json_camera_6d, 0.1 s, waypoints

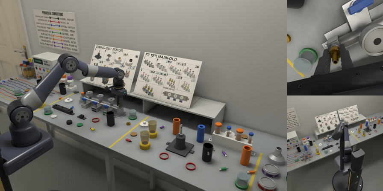R -164 62 1678, 1 91 42, -72 -29 63, 22. Base. Camera 853, -1 -90 -43
{"arm": {"position": [-0.164, 0.062, 1.678], "rotation": [-0.697, 0.306, -0.649, -0.717, -0.289, 0.634], "gripper": 0.022}, "base": [0.000, 0.000, 0.000]}

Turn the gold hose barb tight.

{"arm": {"position": [-0.164, 0.060, 1.680], "rotation": [-0.691, 0.312, -0.652, -0.723, -0.283, 0.631], "gripper": 0.034}, "base": [0.000, 0.000, 0.000]}
